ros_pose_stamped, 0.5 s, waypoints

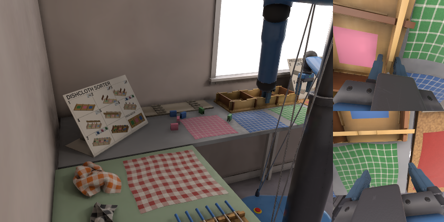R 465 -164 112, 0 0 -100, 50 -86 0, 93. L 464 65 47, 0 0 -100, -93 -37 0, 28. Base. Camera -1168 651 629, 92 4 -38, 4 -100 0
right_pose: {position: {x: 0.4646, y: -0.1637, z: 0.1118}, orientation: {x: -0.966, y: -0.260, z: -0.002, w: 0.000}}
right_gripper: {position: 0.0925}
left_pose: {position: {x: 0.4644, y: 0.0649, z: 0.0469}, orientation: {x: -0.826, y: 0.563, z: 0.002, w: 0.001}}
left_gripper: {position: 0.0281}
base: {forward: 0.0000, left: 0.0000, turn_left: 0.000}

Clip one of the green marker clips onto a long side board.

right_pose: {position: {x: 0.4646, y: -0.1636, z: 0.1118}, orientation: {x: -0.966, y: -0.260, z: -0.002, w: 0.000}}
left_pose: {position: {x: 0.4625, y: 0.0669, z: 0.0845}, orientation: {x: -0.829, y: 0.560, z: 0.002, w: 0.001}}
base: {forward: 0.0000, left: 0.0001, turn_left: 0.000}
